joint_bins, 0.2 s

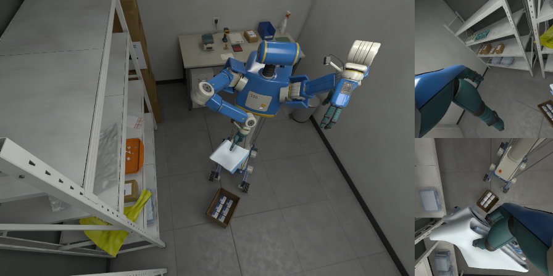R joints 103 43 -100 129 67 -77 -53, 481 -68 1185, 88 -24 -42, -41 11 -91, 17, tips 15 24 126, 24 55 126, 9 57 128. L joints 149 61 -100 55 113 -99 24, 530 232 1720, 0 -1 -100, -100 0 0, 96, tips 15 12 123, 21 -106 124, 4 -106 125. Torso joints 813. Base. Camera 1138 -52 2286, -52 -14 -84, -32 95 4

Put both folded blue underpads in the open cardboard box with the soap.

128 129 128 128 128 128 127 6 128 128 128 128 128 128 128 128 128 128 127 128 127 128 128 128 255 128 128 128 128 128 128 128 128 128 128 125 156 147
